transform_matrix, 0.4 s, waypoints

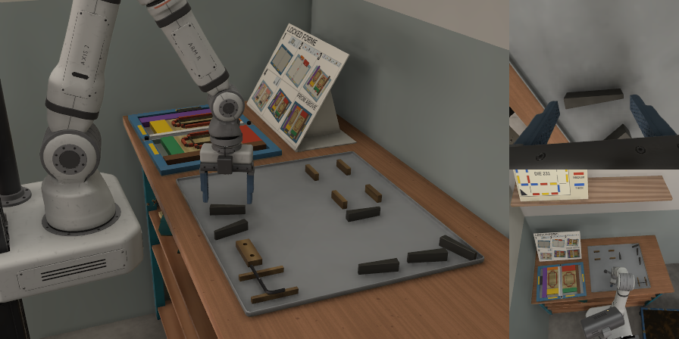R 373 -63 48, -1 0 -100, 89 -45 -1, 88. Base. Camera -35 -1199 692, 35 83 -43, 92 -39 -1
matrix: 0.449 0.893 -0.008 0.373 0.893 -0.449 0.001 -0.063 -0.003 -0.008 -1.000 0.048; gripper: 0.088
base: 0.000 0.000 0.000

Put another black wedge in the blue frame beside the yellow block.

matrix: 0.450 0.893 -0.008 0.372 0.893 -0.450 0.001 -0.064 -0.003 -0.007 -1.000 0.035
